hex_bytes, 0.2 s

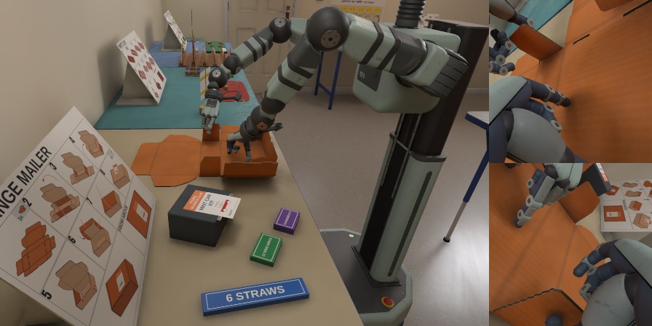R -100 470 1020, -13 98 -12, -8 -13 -99, 30, tips 13 10 91, 13 68 92, 5 37 62, -8 34 55. L 2 507 921, -2 100 1, 71 2 -70, 59, tips 13 11 103, 13 -85 105, 6 -37 62, -9 -34 55. Base. Camera 1318, 2 50 87, 100 -4 0

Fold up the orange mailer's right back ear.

84B9538AA800800800A1880080080080080080080080080080080080080080080080080080072C800800800800800800800800800800800800800800800
